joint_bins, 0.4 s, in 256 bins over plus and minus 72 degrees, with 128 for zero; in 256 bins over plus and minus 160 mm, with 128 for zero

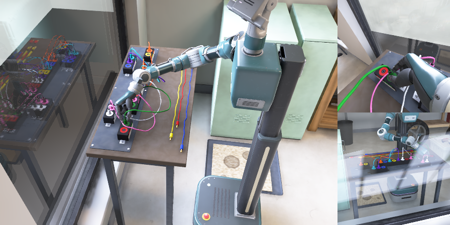R joints 45 32 -57 87 76 -43 29, 571 43 66, -24 64 -73, 94 34 -2, 0, tips 17 37 124, 17 59 125, 7 45 62, -10 43 56, -22 42 51. Torso joints 742. Base. Camera 196 1061 1120, 12 -72 -69, -99 -16 0

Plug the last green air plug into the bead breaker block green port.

127 127 128 127 128 129 127 0 128 128 128 128 128 128 128 128 128 128 128 128 128 128 128 128 128 128 128
